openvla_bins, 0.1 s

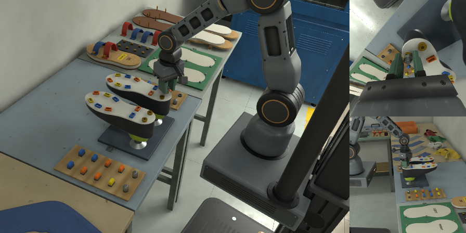R -28 -105 1133, -10 75 65, -79 34 -52, 24. Base. Camera 830, 10 -75 -65

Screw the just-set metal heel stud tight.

128 128 128 132 96 101 65 128 128 128
